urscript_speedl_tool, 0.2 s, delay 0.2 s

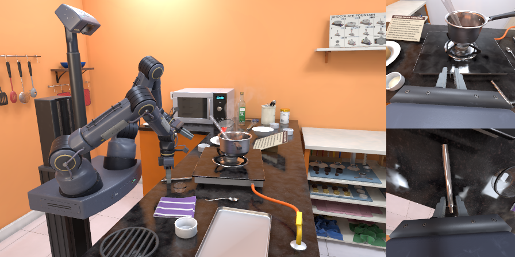R -126 557 1261, 0 100 0, 18 0 -98, 24. L -19 407 1479, 82 54 -15, -23 7 -97, 16. Base. Camera 1430, 0 24 97, 100 1 0

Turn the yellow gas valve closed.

speedl(in_tool([0.001, 0.000, -0.041, 0.00, 0.00, 0.00]), a=5) # right
rq_move(199) # right
speedl(in_tool([0.000, 0.000, 0.000, 0.00, 0.00, 0.00]), a=5) # left
rq_move(217) # left
set_base([0.000, 0.000, 0.00])
